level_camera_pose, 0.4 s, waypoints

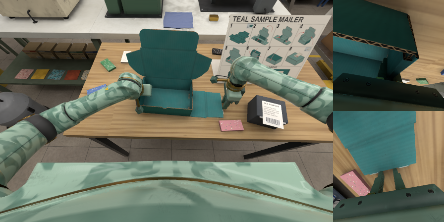R 284 524 318, 6 99 -9, 17 8 98, 26. L -115 504 378, 4 84 54, -100 0 8, 9. Base. Head 0 62. Camera 1389, 0 88 47, 100 0 0
R571631330506599491517508598026 L471626345504584554400500508009 B500500500 E500500

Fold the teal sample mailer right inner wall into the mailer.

R570630331501598479509521597026 L471628345505582556400501507000 E499500
